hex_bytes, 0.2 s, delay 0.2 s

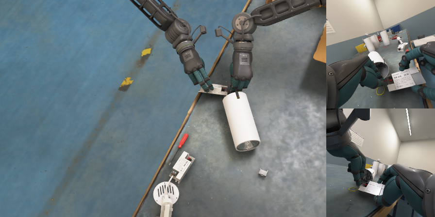R 54 1318 826, 45 67 -59, -3 -65 -76, 34, tips 15 22 124, 24 71 125, 7 71 125, -10 43 56. L 134 1320 804, -20 93 -31, -11 29 95, 0, tips 13 -43 125, 17 -52 126, 6 -45 63, -10 -43 56. Base. Camera 1352, -7 87 49, 100 8 0

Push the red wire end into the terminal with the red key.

800800800800800800CD380080080080080080080080080080080080081580A80E800800800FFF800800800800800800800800800800800800800800800
